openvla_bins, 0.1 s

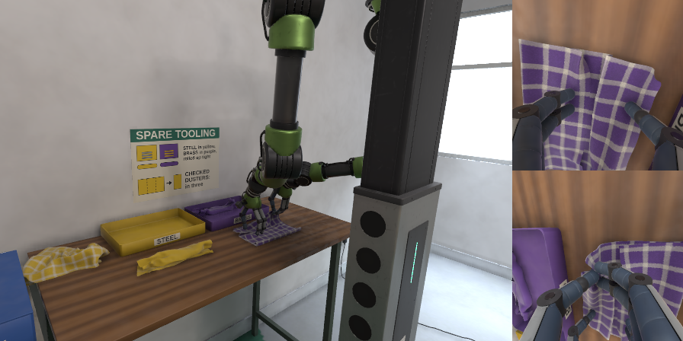R 84 175 1316, -24 87 42, 67 47 -58, 0, tips 0 -6 144, 12 4 146, -12 4 146. L -14 235 1228, 4 99 13, -69 -7 72, 68, tips 0 46 145, 12 -39 147, -12 -39 147. Base. Camera 1344, 4 -98 -21

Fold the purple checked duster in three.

128 128 128 128 128 128 0 128 128 128 128 128 128 128 128 128 128 128 128 130 128 130 193 128 129 128 128 128 128 128 128 128 128 128 128
